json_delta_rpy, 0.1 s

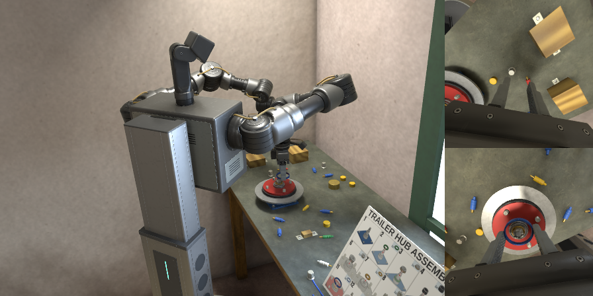R 370 -202 129, 1 0 -100, -87 -49 0, 54. L 560 -39 141, -1 0 -100, 100 -2 -1, 33. Base. Camera -995 -839 971, 75 51 -43, 52 -85 -9

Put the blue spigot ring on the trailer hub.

{"right": {"position": {"x": -1.5, "y": 3.5, "z": -1.6}, "grip": 0.43}}
